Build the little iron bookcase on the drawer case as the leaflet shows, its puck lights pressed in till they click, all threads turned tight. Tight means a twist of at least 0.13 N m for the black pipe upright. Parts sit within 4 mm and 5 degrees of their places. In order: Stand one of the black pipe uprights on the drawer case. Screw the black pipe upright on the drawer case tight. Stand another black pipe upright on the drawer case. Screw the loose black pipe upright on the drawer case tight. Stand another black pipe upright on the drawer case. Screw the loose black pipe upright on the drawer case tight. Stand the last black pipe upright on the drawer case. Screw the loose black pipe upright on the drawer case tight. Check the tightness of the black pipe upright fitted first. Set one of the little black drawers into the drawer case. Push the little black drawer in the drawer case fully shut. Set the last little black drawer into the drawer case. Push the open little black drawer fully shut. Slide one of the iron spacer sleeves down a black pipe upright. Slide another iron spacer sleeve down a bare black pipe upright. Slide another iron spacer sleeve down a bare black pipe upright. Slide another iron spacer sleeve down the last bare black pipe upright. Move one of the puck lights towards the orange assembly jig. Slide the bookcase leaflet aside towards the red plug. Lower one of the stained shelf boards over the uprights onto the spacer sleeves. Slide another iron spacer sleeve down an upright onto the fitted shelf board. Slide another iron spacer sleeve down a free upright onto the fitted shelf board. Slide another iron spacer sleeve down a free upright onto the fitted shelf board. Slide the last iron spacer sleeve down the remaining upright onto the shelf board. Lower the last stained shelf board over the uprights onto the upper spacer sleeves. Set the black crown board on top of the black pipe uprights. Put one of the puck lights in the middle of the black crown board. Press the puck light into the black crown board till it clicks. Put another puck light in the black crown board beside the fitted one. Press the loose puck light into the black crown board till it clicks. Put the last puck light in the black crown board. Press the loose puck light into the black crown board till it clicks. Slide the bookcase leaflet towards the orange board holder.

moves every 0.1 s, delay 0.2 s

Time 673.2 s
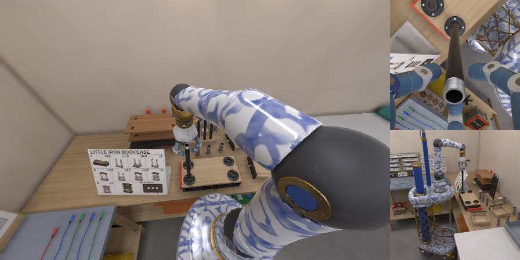C546 R493612333500600500535500406034t500475647i522513647m479513646e535531266 E494546

Rt500502500i498499500m501499500
Rt500501501i498499501m502499501
Rt500508497i491495496m510494496
Rt500521488i475486482m526485482
R500500500500501500500t500526482i469482474m531482473
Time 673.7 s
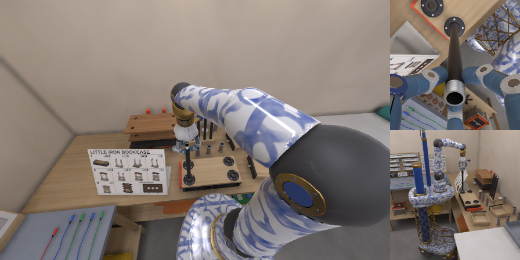C546 R493611334500600500534500406020t500482647i515509646m484509646e535531267 E494546

Rm531482474
Rt500525484m531482474
R500498500500503500500t500525483i469483474m531482473
R500498500500521500500t500526483m532481472
R500499500500541499500i468482472m533481471
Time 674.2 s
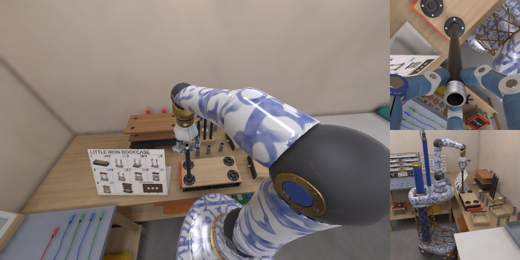C546 R493612334500600499534500406014t500485645i513507645m487508645e535531267 E494546

R500499499500550499500t500527481i466481470m534480469
R500498500501552500500i466482471
R501498500501552500500
R501498500500552500500
R500498500500552500500
